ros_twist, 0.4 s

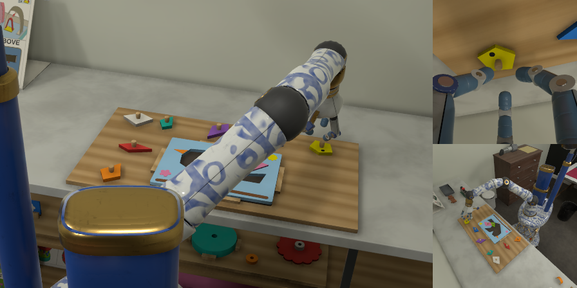R 558 -447 879, 35 -14 -93, 85 47 25, 32, tips 0 -24 146, 21 12 146, -21 12 147. Base. Camera -717 -37 1643, 84 -10 -53, -8 -99 6

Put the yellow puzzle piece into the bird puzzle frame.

twist: {linear: {x: 0.011, y: -0.028, z: -0.033}, angular: {x: 0.11, y: 0.09, z: 0.20}}
gripper: {position: 0.032}
thumb: {thumb_x: 0.000, thumb_y: 0.000, thumb_z: 0.000}
index: {index_x: 0.000, index_y: 0.000, index_z: 0.000}
middle: {middle_x: 0.000, middle_y: 0.000, middle_z: 0.000}
cmd_vel: {linear: {x: 0.000, y: 0.000}, angular: {z: 0.000}}
